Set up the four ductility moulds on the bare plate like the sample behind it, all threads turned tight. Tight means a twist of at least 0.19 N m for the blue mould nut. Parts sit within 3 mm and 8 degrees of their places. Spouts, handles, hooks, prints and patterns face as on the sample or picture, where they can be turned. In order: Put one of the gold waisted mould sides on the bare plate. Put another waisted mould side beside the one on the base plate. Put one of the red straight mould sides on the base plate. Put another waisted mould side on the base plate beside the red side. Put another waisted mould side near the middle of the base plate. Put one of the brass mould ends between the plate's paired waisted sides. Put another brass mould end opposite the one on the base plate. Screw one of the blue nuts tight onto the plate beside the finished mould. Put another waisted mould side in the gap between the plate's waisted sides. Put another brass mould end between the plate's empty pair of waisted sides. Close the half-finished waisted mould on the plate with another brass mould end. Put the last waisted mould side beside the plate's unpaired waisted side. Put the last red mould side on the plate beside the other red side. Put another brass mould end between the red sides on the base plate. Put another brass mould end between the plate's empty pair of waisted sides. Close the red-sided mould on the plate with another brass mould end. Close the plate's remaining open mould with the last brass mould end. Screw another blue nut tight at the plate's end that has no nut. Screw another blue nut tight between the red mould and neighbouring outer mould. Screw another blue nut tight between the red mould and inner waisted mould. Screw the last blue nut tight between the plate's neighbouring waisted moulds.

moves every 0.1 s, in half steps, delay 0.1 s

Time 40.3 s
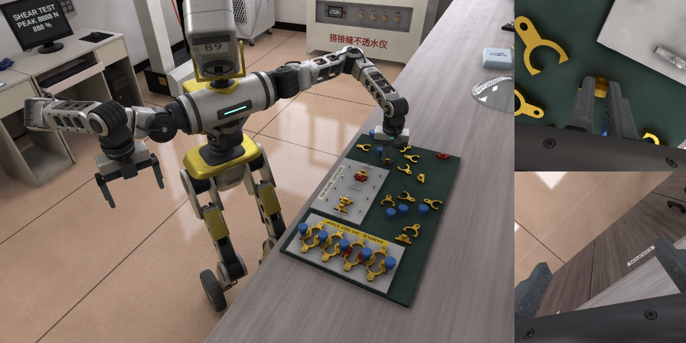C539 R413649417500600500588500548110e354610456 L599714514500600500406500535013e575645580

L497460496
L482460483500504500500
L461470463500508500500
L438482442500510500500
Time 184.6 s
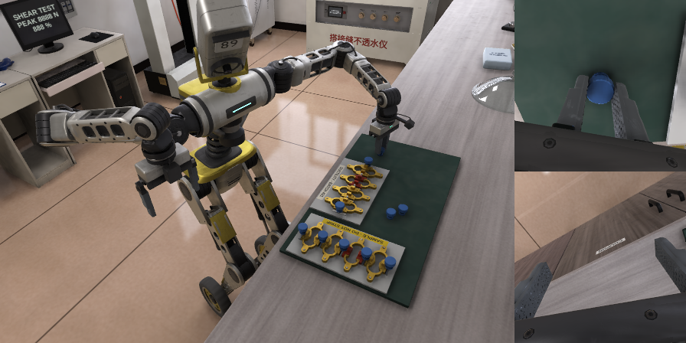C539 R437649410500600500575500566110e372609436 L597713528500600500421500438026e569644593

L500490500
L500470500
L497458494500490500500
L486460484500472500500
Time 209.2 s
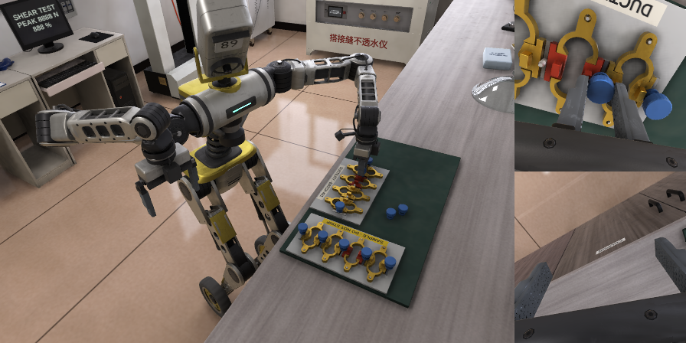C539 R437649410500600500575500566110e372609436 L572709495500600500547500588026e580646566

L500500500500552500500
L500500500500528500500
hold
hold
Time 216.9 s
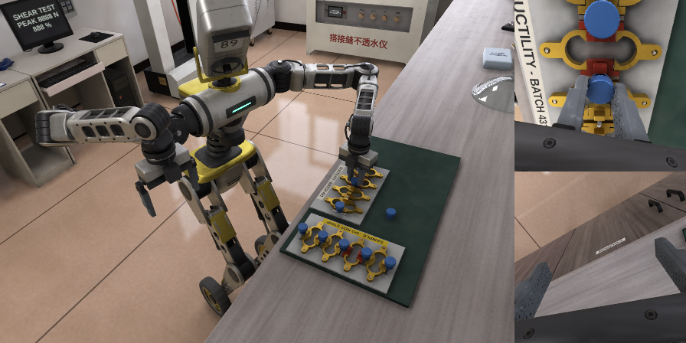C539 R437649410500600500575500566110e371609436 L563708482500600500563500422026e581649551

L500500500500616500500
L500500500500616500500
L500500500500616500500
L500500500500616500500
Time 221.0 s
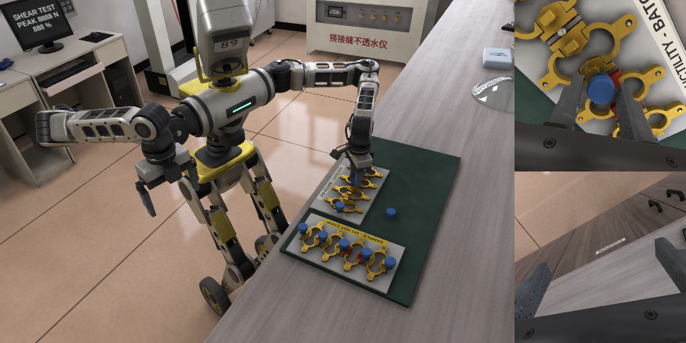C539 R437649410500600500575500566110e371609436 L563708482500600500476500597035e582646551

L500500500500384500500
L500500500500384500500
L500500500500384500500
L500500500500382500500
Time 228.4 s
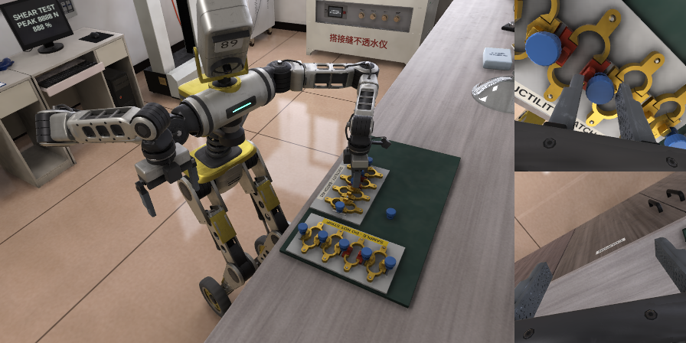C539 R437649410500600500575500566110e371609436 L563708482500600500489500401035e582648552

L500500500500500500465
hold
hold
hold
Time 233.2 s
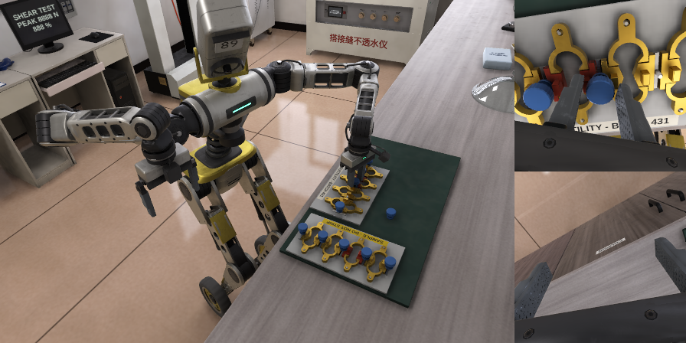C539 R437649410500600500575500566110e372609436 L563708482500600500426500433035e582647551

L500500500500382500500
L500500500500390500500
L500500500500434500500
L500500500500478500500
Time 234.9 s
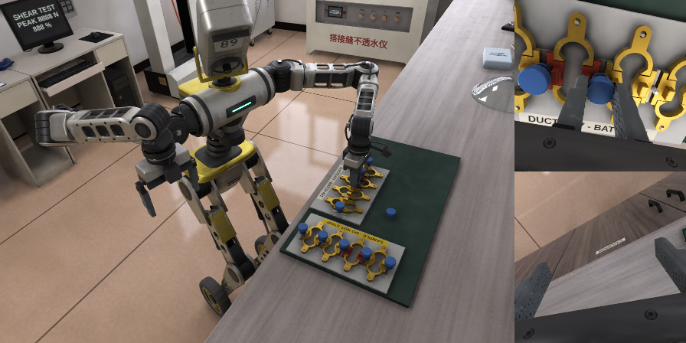C539 R437649410500600500575500566110e371609436 L563708482500600500433500426026e582648552

L500500500500608500500
L500500500500608500500
L500500500500608500500
L502500501500608500500
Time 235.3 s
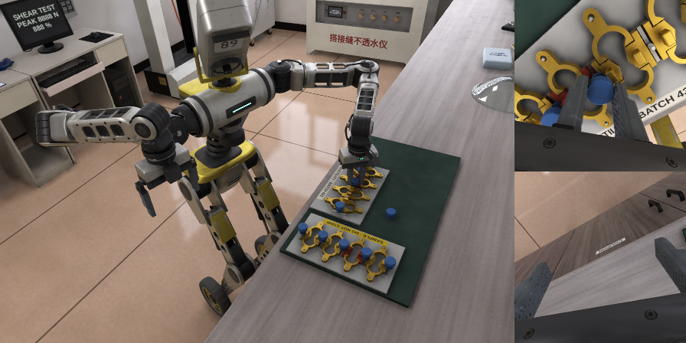C539 R437649410500600500575500566110e372609436 L563709482500600500400500499026e582647551

L502500501500608500500
L502500501500608500500e500494500
L502500501500608500500
L502500501501608498500
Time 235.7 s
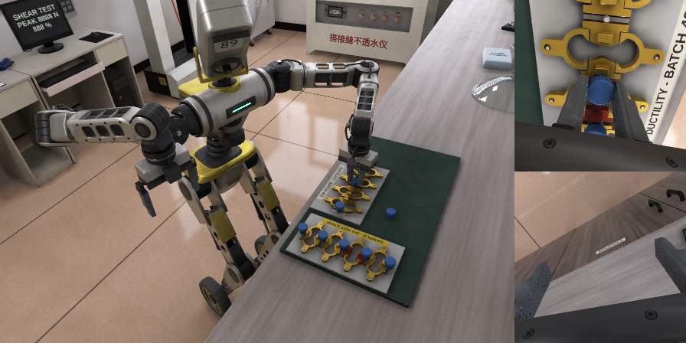C539 R437649410500600500575500566110e371609436 L563709482500600500432500573026e582646551

L502500501501608498500
L502500501500608500500
L502500501500608500500e500492496
L502500501500608500500
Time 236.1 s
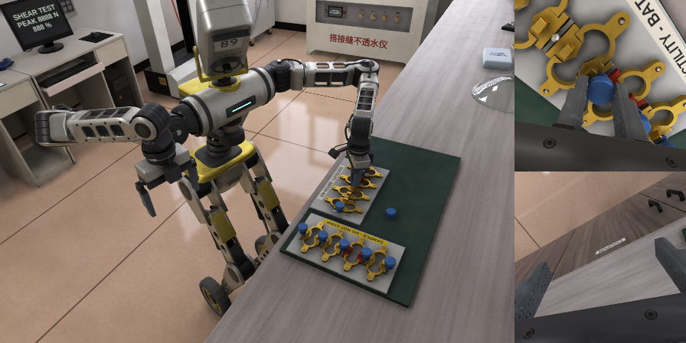C539 R437649410500600500575500566110e371609436 L563709482500600500508500600026e582646551

L503500499500608500500
L503500499500602500500
L501500498500564500500
L499500502501524498500
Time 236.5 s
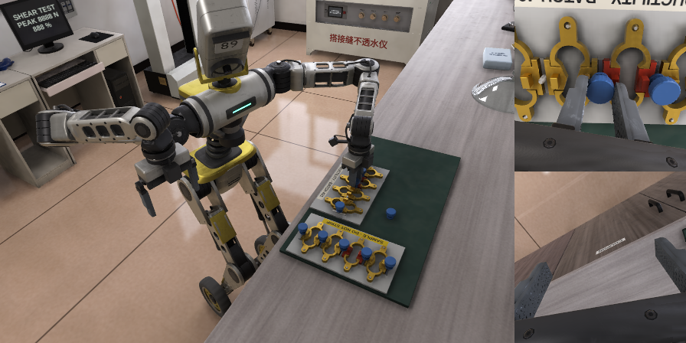C539 R437649410500600500575500566110e372609436 L563709482500600500577500564027e582645551

hold
hold
L499500502500486500510
L499500502500470500509
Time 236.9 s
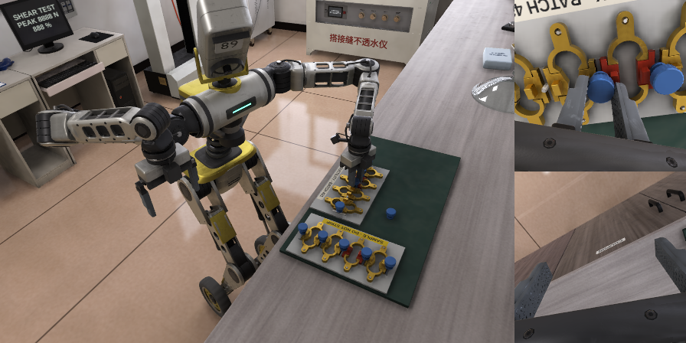C539 R437649410500600500575500566110e372609436 L563709481500600500582500557026e582645551

L499500502502452501500
L500500500502446501500e500494496
L500500500500464500500
hold
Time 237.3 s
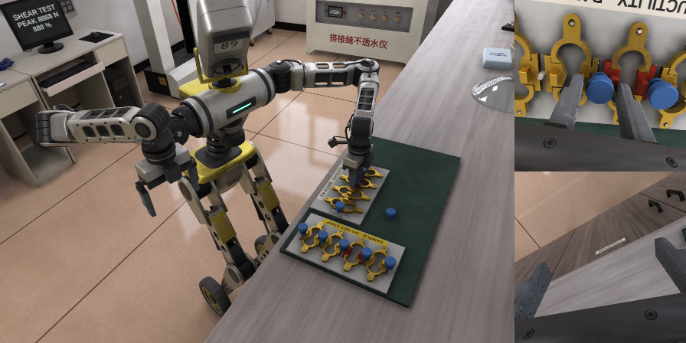C539 R437649410500600500575500566110e372609436 L563709482500600500561500580035e582645551

hold
hold
L500500500500500500465
hold
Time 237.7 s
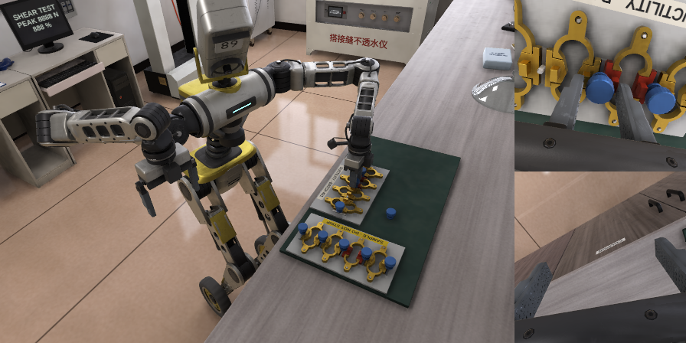C539 R437649410500600500575500566110e372609436 L563709482500600500556500583035e582645551

L500500500
hold
L500500500500506500500
L500500500500514500500
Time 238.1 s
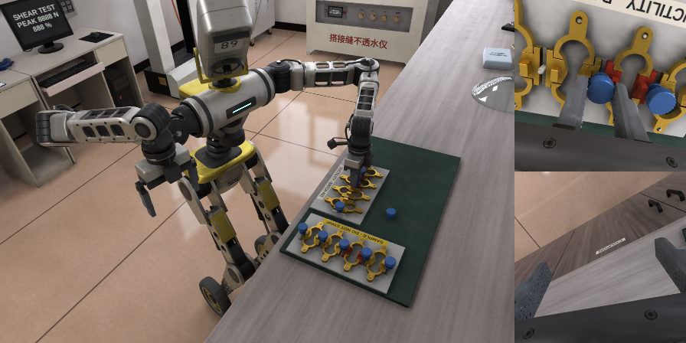C539 R437649410500600500575500566110e372609436 L563709482500600500556500583026e582645551

L500500500500532500500
L500500500500554500500
L500500500500550500500
L500500500500526500500
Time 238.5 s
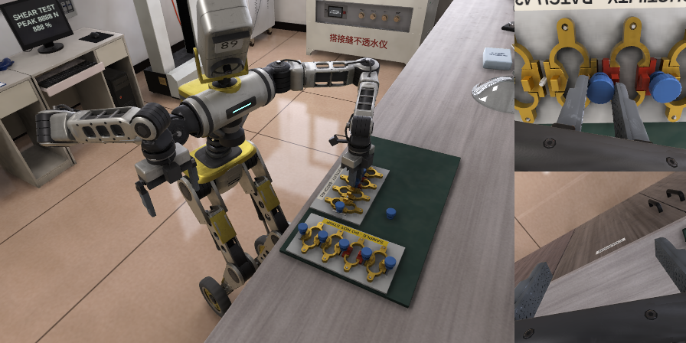C539 R437649410500600500575500566110e372609436 L563709482500600500577500564026e582645551

hold
hold
L499500502500502500514
hold
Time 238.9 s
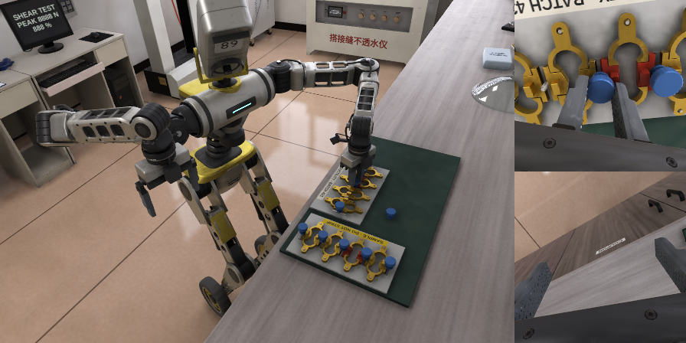C539 R437649410500600500575500566110e372609436 L563709482500600500580500559028e582645551

hold
hold
L501496498
L501482498
L501468498500498500500
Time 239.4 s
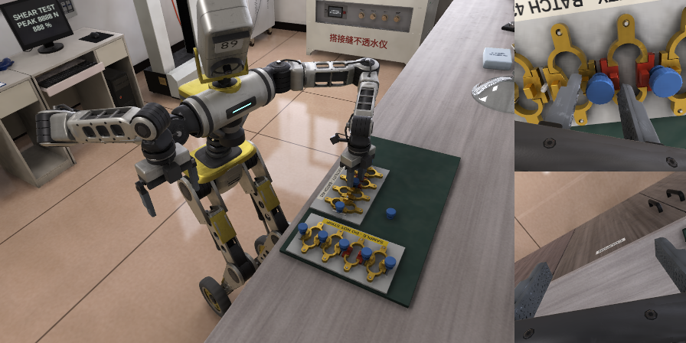C539 R437649410500600500575500566110e372609436 L563708482500600500581500559040e582645551

L504476493500480500500
L510492485500458500500
L517500473500434500500
L521502466500416500500
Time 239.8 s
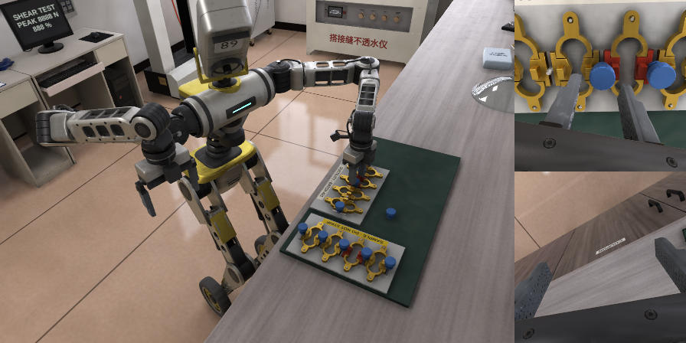C539 R437649410500600500575500566110e372609436 L564704480500600500570500571040e582643550

L522502462500408500500e498496470
L524500463500406500500
L524500463500404500500
L522502462500406500500
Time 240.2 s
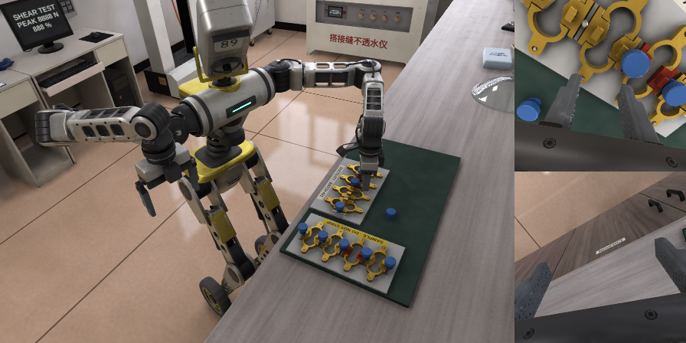C539 R437649410500600500575500566110e371609436 L569704472500600500510500600040e581643543

L522504462500406500500
L522506462498406499500
L522506462499406497500
L522508462501406498500
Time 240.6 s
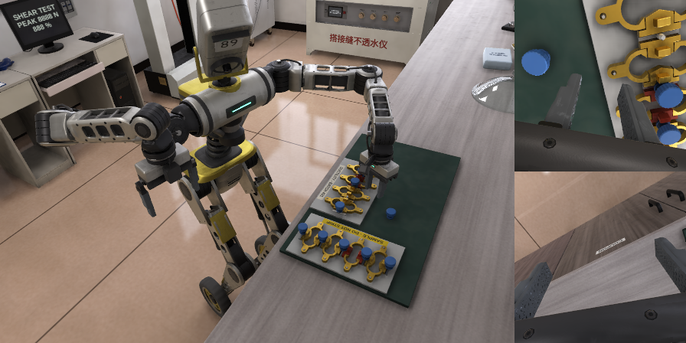C539 R437649410500600500575500566110e371609436 L574705463500600500441500581040e580644535

L521508464500406500500e490500468
L523508465498406499500
L524508463498406499500
L522508462500410500500
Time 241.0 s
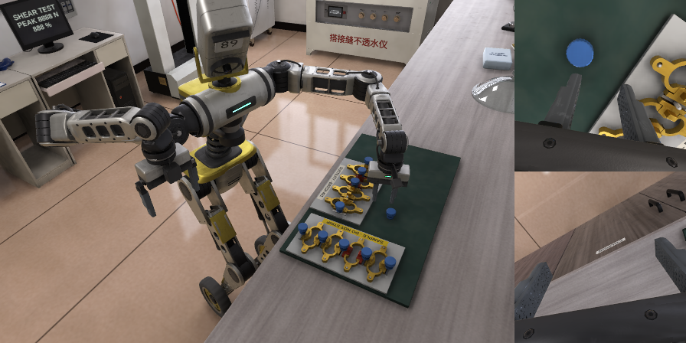C539 R437649410500600500575500566110e371609436 L580706455500600500402500521040e578645527

L516508470500428500500
L510506481499450497500
L507504490499474497500
hold
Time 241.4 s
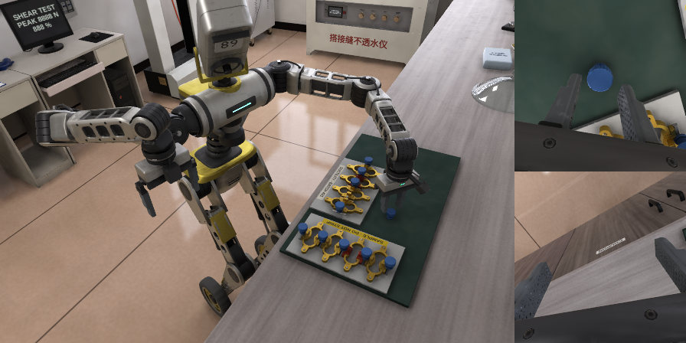C539 R437649410500600500575500566110e372609436 L583708449500600500406500467040e575647520

hold
hold
L499512502
L500524500
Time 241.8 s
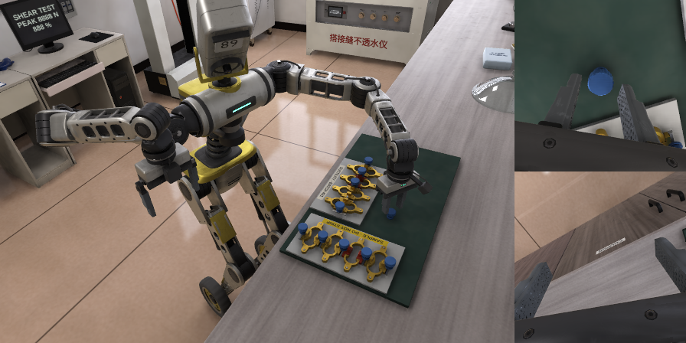C539 R437649410500600500575500566110e372609436 L584709448500600500407500463040e575647520

L500522500
L500514500
L500508500
hold
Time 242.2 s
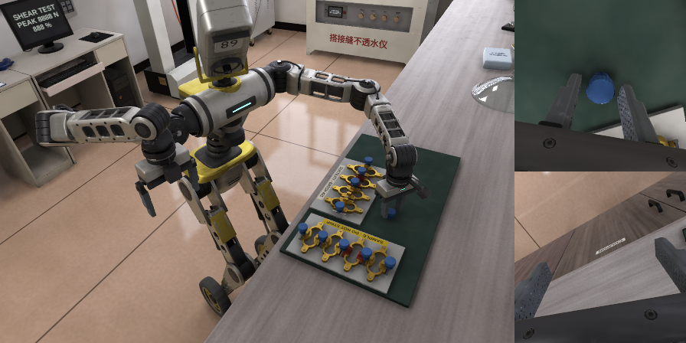C539 R437649410500600500575500566110e372609436 L584713449500600500407500464040e574649520

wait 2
L500498500500500500460
hold
L500500500
hold
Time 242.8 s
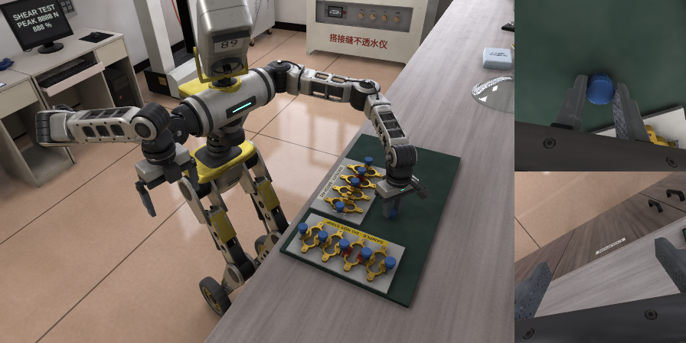C539 R437649410500600500575500566110e372609436 L584713448500600500407500464026e574649520

hold
hold
L500488500
L500468500
L494464503500490500500
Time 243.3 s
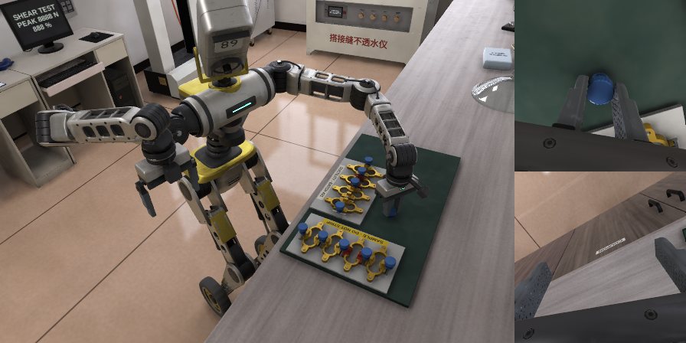C539 R437649410500600500575500566110e371609436 L584711448500600500407500464026e574648520

L485478510500472500500
L474490518500448500500
L465494524499426502500
L458494528499416502500
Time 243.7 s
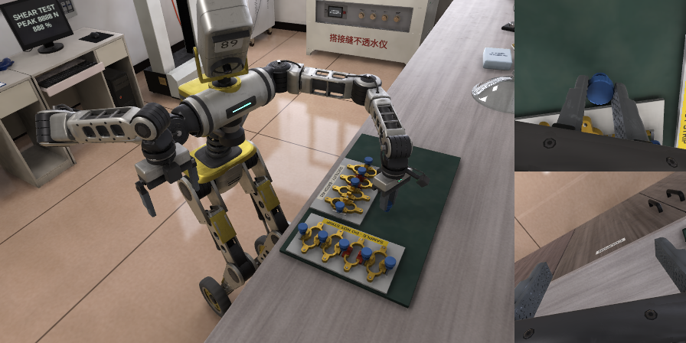C539 R437649410500600500575500566110e372609436 L579706451500600500421500438026e576646523

L456494531502412501500
L456494531502410501500e508492523
L456494531500410500500e508490520
L455494530500410500500
